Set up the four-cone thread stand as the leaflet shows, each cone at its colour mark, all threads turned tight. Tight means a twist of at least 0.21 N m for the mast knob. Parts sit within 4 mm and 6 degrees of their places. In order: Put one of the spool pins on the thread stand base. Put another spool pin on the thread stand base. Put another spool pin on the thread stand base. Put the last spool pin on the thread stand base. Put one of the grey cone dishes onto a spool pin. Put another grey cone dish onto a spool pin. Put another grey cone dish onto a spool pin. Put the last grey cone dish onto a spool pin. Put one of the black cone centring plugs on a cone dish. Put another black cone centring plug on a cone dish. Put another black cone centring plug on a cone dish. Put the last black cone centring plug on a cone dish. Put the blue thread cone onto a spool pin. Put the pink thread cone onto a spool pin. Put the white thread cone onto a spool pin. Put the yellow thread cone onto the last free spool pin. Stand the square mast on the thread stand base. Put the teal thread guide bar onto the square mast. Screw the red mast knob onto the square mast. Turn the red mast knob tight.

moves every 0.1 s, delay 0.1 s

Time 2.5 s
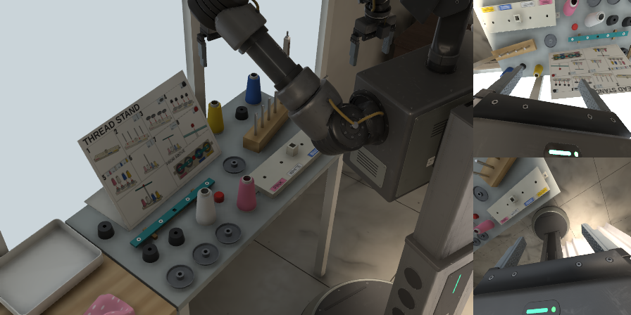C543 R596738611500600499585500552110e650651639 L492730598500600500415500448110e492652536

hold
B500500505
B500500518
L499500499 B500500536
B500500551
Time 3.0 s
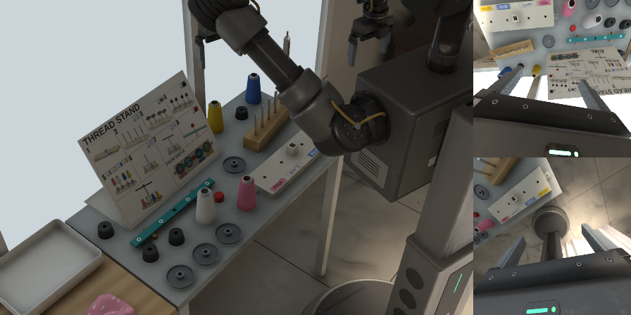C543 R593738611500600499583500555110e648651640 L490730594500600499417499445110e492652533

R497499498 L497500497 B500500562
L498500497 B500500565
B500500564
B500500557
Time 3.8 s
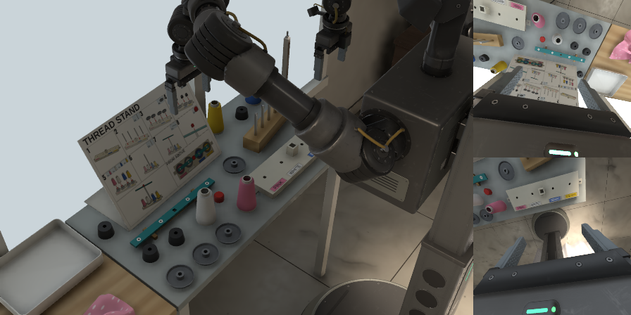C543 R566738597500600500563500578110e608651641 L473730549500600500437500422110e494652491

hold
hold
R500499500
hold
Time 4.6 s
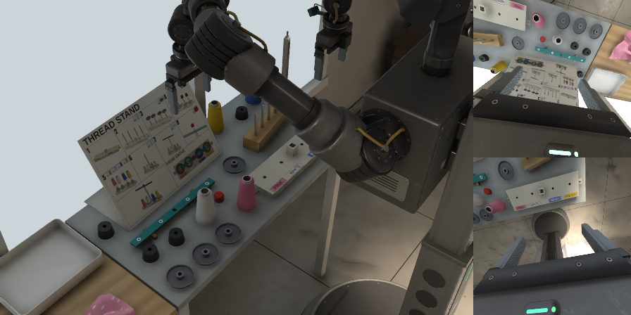C543 R567738597500600500563500578110e608651642 L473730550500600500437500422110e494652492

R500508500e500508500 L500508500e500508500
R500516499e500517500 L500516499e500517500
R499524500e499524500 L500524500e500524500
R500528500e498526501 L500528501e498526500
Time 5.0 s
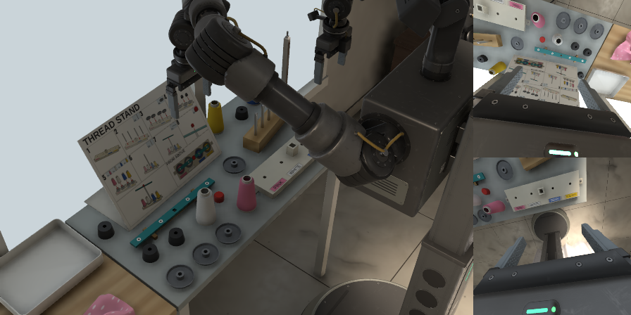C543 R567743597500600500563500578110e608655642 L473735550500600500437500422110e493656492

R500527501e498525501 L500527501e498525500
R500524500e499523501 L500524500e499523500
R500521500e500522500 L500521499e500521500
R501521499e500522500 L501521499e500522500
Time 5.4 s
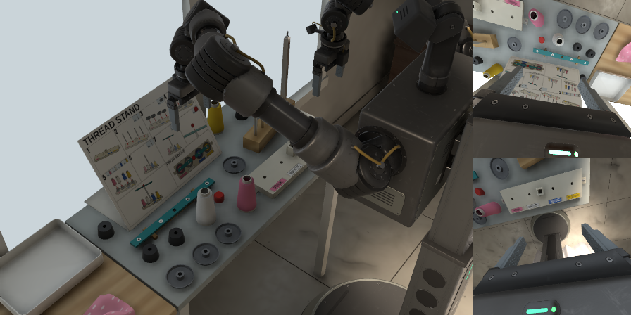C543 R567753597500600499563500578110e608665642 L473745551500600500437500422110e493665492

R501519500e502520499 L500518500e502520500
R500513500e504515498 L500512500e503516501
Le503507501
L501500500
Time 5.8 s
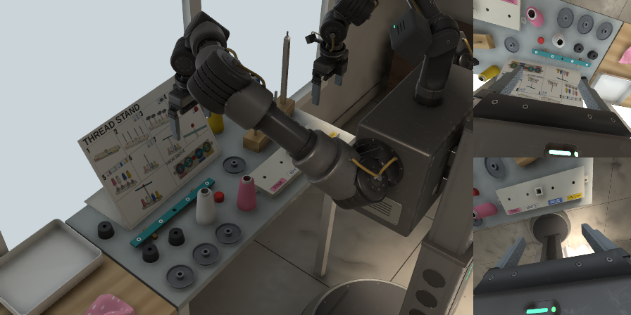C543 R567760597500600499563500578110e608672642 L473752551500600500437500422110e493673492

hold
hold
R500500500
R500500501500500500460
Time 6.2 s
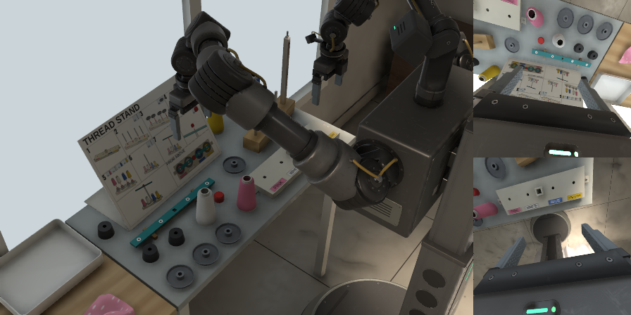C543 R567760597500600500563500578110e608673641 L473751550500600500437500422110e494674492

R498501503500502500460
R496504507501505501460
R491508515501511501460
R486512522501516502460
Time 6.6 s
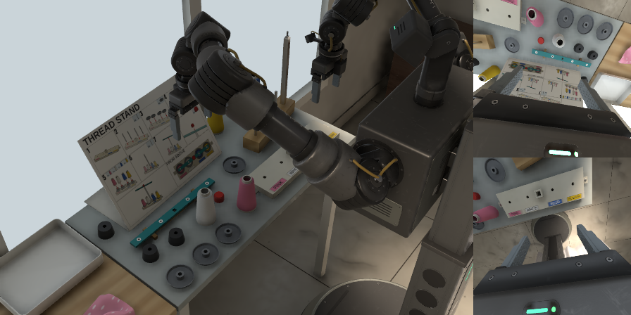C543 R566760598500600500565500576093e608673642 L473751550500600500437500422110e494674492

R481516530502522502460
R477518535503526502472
R476520538504528502500e492510503
R475520539504528502500e491505499
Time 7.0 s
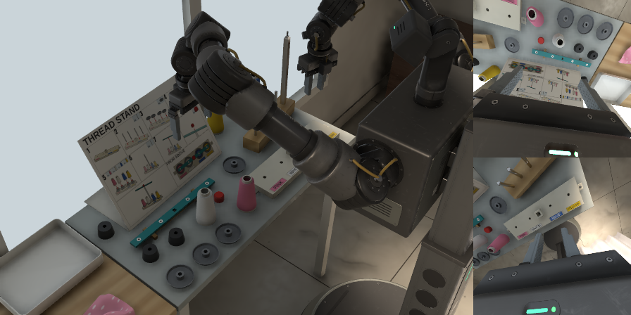C543 R558767611498600503586500551036e606679645 L473751551500600500437500422110e494674492

R475520540504529502500e489508499
R475520540504529502500
R475520540505529501500
R475520540505529501500
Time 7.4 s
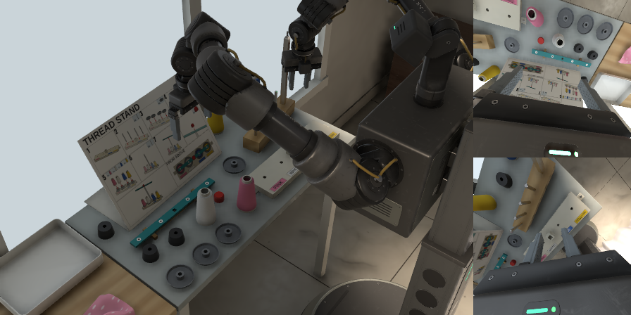C543 R548775627499600509599500514036e602683646 L473751550500600500437500422110e494674492

R476520539505528500500
R477519537504527500500
R480517533504525500500
R483515527503520500500
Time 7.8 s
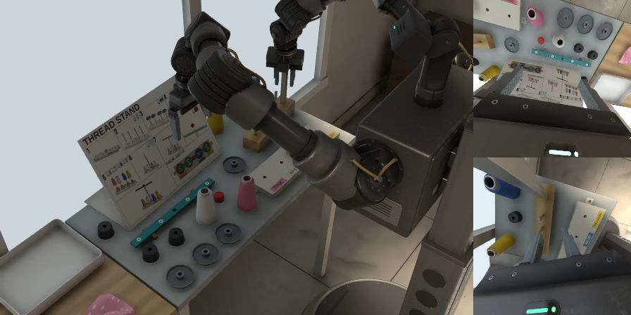C543 R539783642504599514597499476036e593691644 L473751550500600500437500422110e494674492

R488515519503514500500
R493515512502509500500
R497512505
R499508502
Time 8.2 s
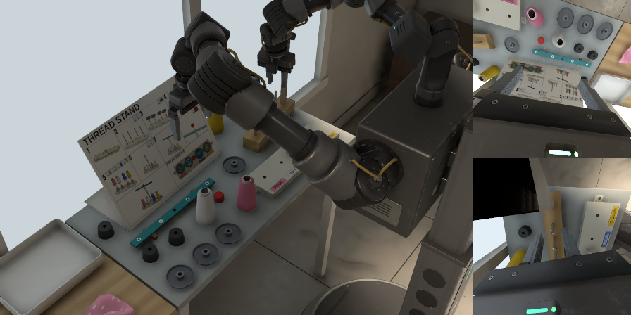C543 R535788649508599515591499459036e587698643 L473751551500600500437500422110e494674492

hold
R500501500
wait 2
R500505499
R501512499
